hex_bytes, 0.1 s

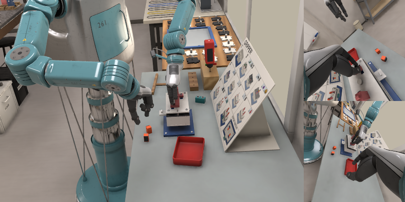R -81 582 892, 0 100 1, 56 -1 83, 19, tips 15 23 124, 15 70 125, 7 44 74. L 19 663 1120, -4 100 2, 3 -2 100, 1, tips 15 -35 125, 16 -58 125, 7 -44 70. Base. Camera 1599, -4 51 86, 100 9 0

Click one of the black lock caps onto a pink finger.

800800800800800800CE08008008008008008008008008008018097CB800800800FFF800800800800800800800800800800800800
